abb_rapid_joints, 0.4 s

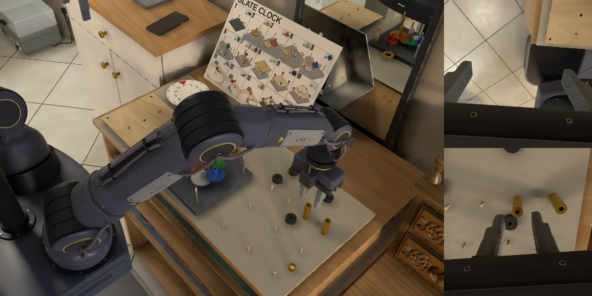R joints 19 39 2 73 -22 64 -10, 538 -400 93, 0 1 -100, 1 -100 -1, 32. L joints 7 -2 4 88 -20 92 -4, 364 339 338, 0 0 -100, 0 -100 0, 110. Torso joints 480. Base. Camera -46 -748 914, 46 53 -71, 76 -65 1
T_ROB_R: MoveAbsJ [19.3,38.6,1.8,72.8,-22.1,64.0,-9.8], vmax, fine, tool0;
T_ROB_R: g_MoveTo 32.1;
T_ROB_L: MoveAbsJ [7.1,-1.5,3.8,87.7,-19.9,92.4,-4.4], vmax, fine, tool0;
T_ROB_L: g_MoveTo 110.0;
Set_torso [480.2];
Set_base [0.0,0.0,0.0];

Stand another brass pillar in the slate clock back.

T_ROB_R: MoveAbsJ [19.3,38.8,1.6,73.3,-22.4,63.2,-9.5], vmax, fine, tool0;
Set_base [0.1,0.3,0.0];
